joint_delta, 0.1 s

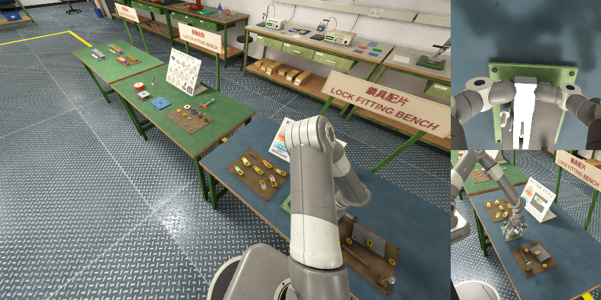R joints -33 60 -50 120 63 53 108, 494 -75 39, -1 4 -100, -98 21 2, 19, tips 0 -23 157, 30 95 176, 0 19 159, -30 95 176. Torso joints 929. Base. Camera 7 196 902, 55 33 -77, 51 -86 0

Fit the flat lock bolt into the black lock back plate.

R502499499500499501499502t500498500i500500500m500502500r500500500 B500500500
